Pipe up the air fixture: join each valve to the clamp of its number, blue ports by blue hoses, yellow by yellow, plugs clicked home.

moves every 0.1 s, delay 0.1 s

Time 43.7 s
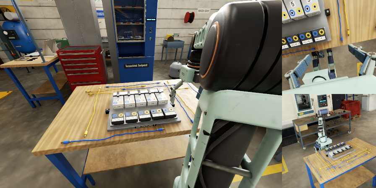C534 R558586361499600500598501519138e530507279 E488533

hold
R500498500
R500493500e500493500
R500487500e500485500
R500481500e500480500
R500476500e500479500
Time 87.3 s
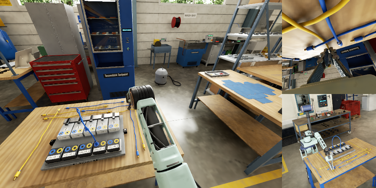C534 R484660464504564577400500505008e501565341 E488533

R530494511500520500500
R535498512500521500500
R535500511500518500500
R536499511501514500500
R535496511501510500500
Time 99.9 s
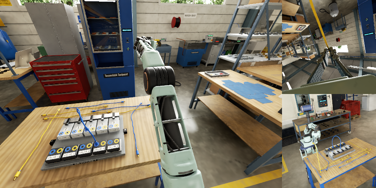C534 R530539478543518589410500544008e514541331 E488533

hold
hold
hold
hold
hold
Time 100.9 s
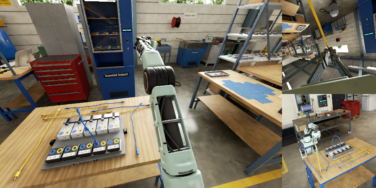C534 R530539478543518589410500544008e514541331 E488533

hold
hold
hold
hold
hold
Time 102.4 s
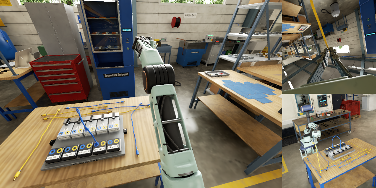C534 R529539473548520585413500549008e511537327 E488533

R489500443492519507500
R490501440491520507500e487492488
R490504441491520508500
R491507441492519508500
R490513441493516508500
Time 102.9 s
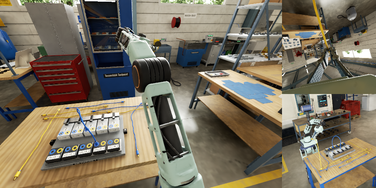C534 R524539445567536564431499573008e506531319 E488533

R490519443494512508500
R491526447492510511500
R491531450490510515500
R490535456488512519500
R489536463488515522500
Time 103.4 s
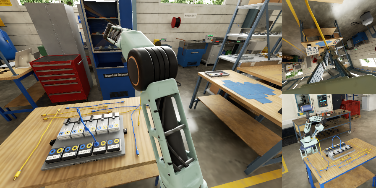C534 R518552413570559540451499587008e507521306 E488533

R488537471489518523500
R489536479491520522500
R489537486494522520500
R488537491496523519500
R487538495498524517500
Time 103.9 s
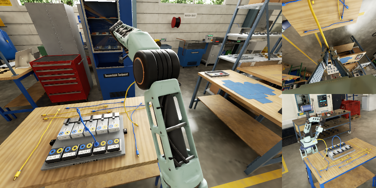C534 R512569401551585511481499598008e508525313 E488533

R487538499500525516500
R484538501501526515500
R482538501503525515500
R477540501505525515500
R472539499506524515500
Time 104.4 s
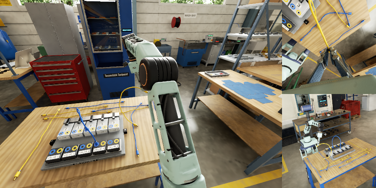C534 R503593400521597493533500594008e513530321 E488533

R464539496508522516500
R459536492510518516500
R454531486511512516500
R451526482511506515500
R450522478511501514500
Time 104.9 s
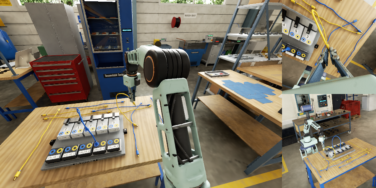C534 R481613396492599506562500578008e515521310 E488533

R449518476511498514500
R449515475511495514500
R448514474510492514500
R448514473509490514500
R449513473509488514500
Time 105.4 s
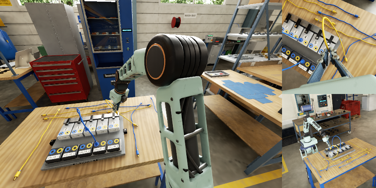C534 R453622382466591524557500582008e516516300 E488533

R449514473508487515500
R449515474507487515500
R453516479506487513500
R461516484505489510500
R475514490503493507500
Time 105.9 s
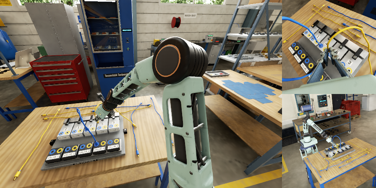C534 R429630370442577525540500592008e522520310 E488533

R487512495502496504500
R495507499
R498503501
hold
R500500500
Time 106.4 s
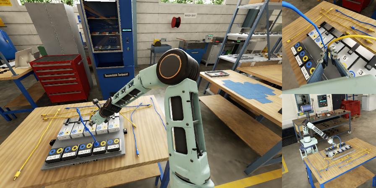C534 R422635368435572523534500594008e525528320 E488533

hold
hold
R501507501497500502500
R501511501495500504500
R501509502
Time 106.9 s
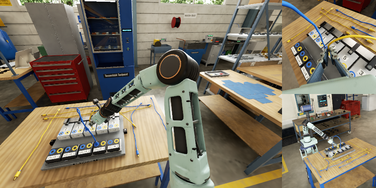C534 R422637368434572521534503594008e528531324 E488533

R501506501
R499504499
R500505499
R500505500
R500505500
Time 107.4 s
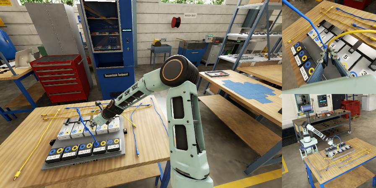C534 R422640368432571520534505594008e529534326 E488533

hold
R500502500
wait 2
R500504500
R500507500
R500509500
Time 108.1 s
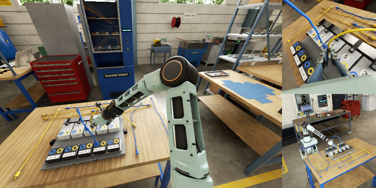C534 R422641368432571520534505594008e529535327 E488533

R500509500
R500510500
R500510500
R500509500
hold
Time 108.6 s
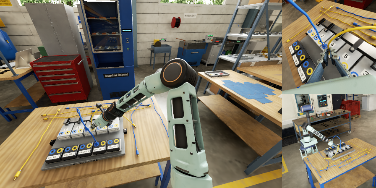C534 R421643369432570521533505594008e530537329 E488533

hold
R500506500
R500502500
R500500500
R500498500499500499500
hold
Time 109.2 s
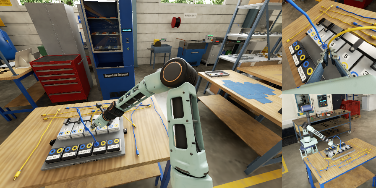C534 R422642368432571520533505594008e529535327 E488533

hold
R500499500500500500512
hold
R500500500
hold
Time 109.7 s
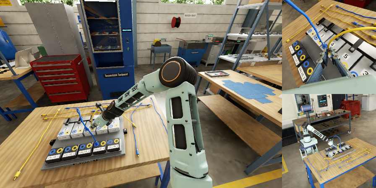C534 R422642368433571520533505594016e529535327 E488533

hold
hold
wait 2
R506494498
R515487496501500500500
R528478493502500499500
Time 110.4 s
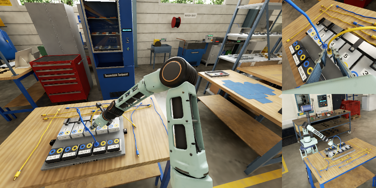C534 R424641367433571520533505594021e532533325 E488533

R538472493502499497500
R548476498499498489500
R555484504497497482500
R557489510495498479500
R560494514493501479500
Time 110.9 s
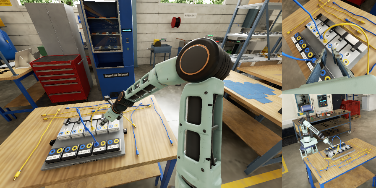C534 R448630366447583518531500595021e532516304 E488533

R561496515494506484500
R560496513496510489500
R556496511497510492500
R549497509498509494500
R534498507499506497500
